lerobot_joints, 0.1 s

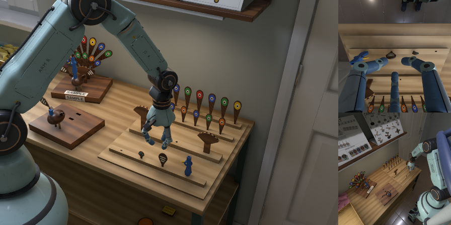R joints 29 34 108 3 35 -91, 409 -233 134, -2 0 -100, 50 86 -1, 36, tips 0 -26 147, 23 13 146, -23 14 147. Torso joints 314. Base. Camera -460 -699 919, 74 37 -56, 47 -88 3
{"j1.pos": 28.9, "j2.pos": 34.2, "j3.pos": 108.0, "j4.pos": 3.3, "j5.pos": 34.9, "j6.pos": -91.3, "grip.pos": 26, "thumb_x.pos": 0.0, "thumb_y.pos": -26.0, "thumb_z.pos": 146.8, "index_x.pos": 22.6, "index_y.pos": 12.8, "index_z.pos": 146.4, "middle_x.pos": -22.6, "middle_y.pos": 13.6, "middle_z.pos": 147.0, "t1.pos": 314.1, "forward.pos": 0.0, "left.pos": 0.0, "turn_left.pos": 0.0}

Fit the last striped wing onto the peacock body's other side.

{"j1.pos": 30.0, "j2.pos": 36.9, "j3.pos": 107.4, "j4.pos": 3.2, "j5.pos": 32.7, "j6.pos": -92.5, "grip.pos": 25, "thumb_x.pos": 0.0, "thumb_y.pos": -26.1, "thumb_z.pos": 146.8, "index_x.pos": 22.2, "index_y.pos": 12.4, "index_z.pos": 146.3, "middle_x.pos": -23.2, "middle_y.pos": 13.1, "middle_z.pos": 147.1, "t1.pos": 314.2, "forward.pos": 0.0, "left.pos": 0.0, "turn_left.pos": 0.0}
